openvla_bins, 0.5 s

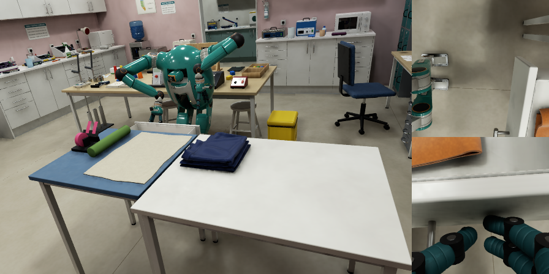R -370 -76 2059, -11 99 -11, -92 -6 39, 5, tips 0 -12 145, 12 11 146, -12 11 147. L -23 -223 1907, 10 91 41, -37 42 -83, 126, tips 0 75 146, 12 -74 147, -12 -74 147. Base. Camera 1476, -10 -90 -41

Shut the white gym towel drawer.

116 144 102 102 126 139 11 128 128 128 128 128 128 128 128 128 128 128 128 128 128 128 254 128 128 128 128 128 128 128 128 128 128 128 128
